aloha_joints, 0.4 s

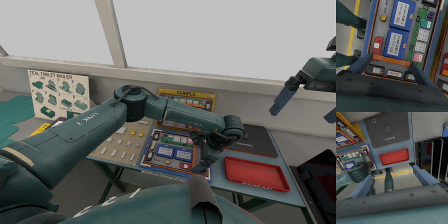R joints 119 59 -94 112 -68 103 -125, 387 -255 1059, 0 0 -100, 0 -100 0, 110. L joints 79 -7 -102 80 -100 98 -2, 378 -45 784, 0 35 -94, 100 0 0, 107. Torso joints 333. Base. Head 12 43. Camera 110 17 1266, 71 15 -69, 21 -98 0
[1.381, -0.115, -1.781, 1.388, -1.737, 1.711, -0.030, 0.98, 2.073, 1.028, -1.645, 1.961, -1.191, 1.797, -2.174, 1.00, 0.333, 0.000, 0.000, 0.000, 0.209, 0.758]

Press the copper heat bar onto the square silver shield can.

[1.415, -0.056, -1.760, 1.458, -1.722, 1.724, -0.037, 0.98, 2.072, 1.027, -1.645, 1.962, -1.192, 1.796, -2.173, 1.00, 0.333, 0.000, 0.000, 0.000, 0.209, 0.758]
